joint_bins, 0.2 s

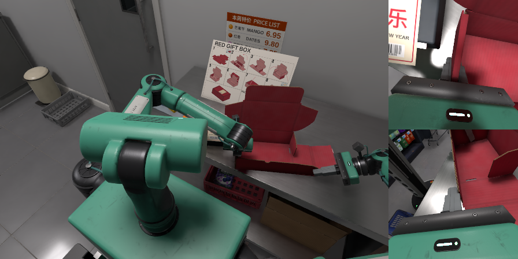R joints 91 54 -110 78 -21 83 -108, 576 -280 51, -37 82 -44, 91 41 -1, 0. L joints 92 19 -101 112 -115 92 -62, 545 32 24, 40 17 -90, 40 -92 0, 9. Torso joints 609. Base. Camera -64 -190 828, 56 40 -73, 54 -84 -5

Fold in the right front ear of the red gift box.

124 116 130 116 131 127 128 0 127 128 127 128 126 127 129 16 132 128 128 128
